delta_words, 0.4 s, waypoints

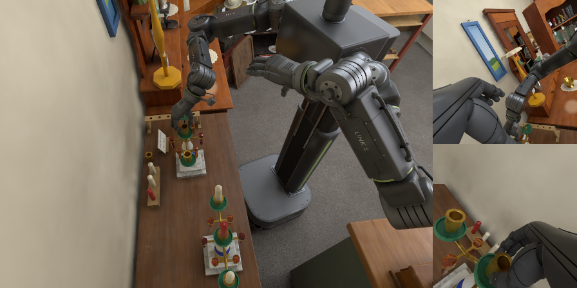R -120 679 557, 4 99 -12, -90 -2 -44, 23, tips 12 18 105, 20 54 105, 5 55 106, -9 35 47, -18 35 43. L 132 389 474, -16 88 45, 72 42 -56, 81, tips 13 10 103, 18 -89 104, 3 -90 105, -11 -90 102, -24 -88 86. Base. Camera 951, 0 81 58, 100 0 0

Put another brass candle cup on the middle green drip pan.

R up 1 close 1t500499500i500500500m500500500r500500500l501499501 L right 0 tipaway 0 B500500500
